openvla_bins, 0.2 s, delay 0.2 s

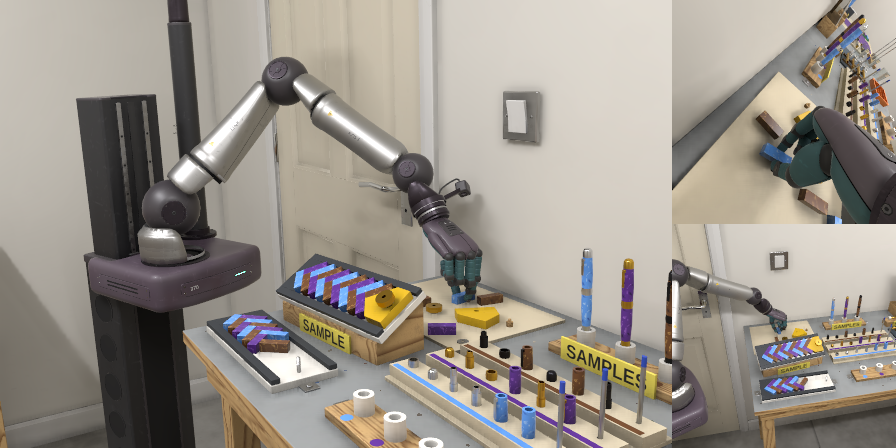R 228 123 1285, 4 98 22, 56 16 -82, 4, tips 15 33 125, 16 60 126, 6 43 74, -10 40 66, -21 39 60. Base. Camera 1295, -4 -97 -22

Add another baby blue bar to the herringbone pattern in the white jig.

128 116 125 128 128 128 0 128 130 127 129 126 127 128 128 127 128 128 127 128 128 127 128 128 128
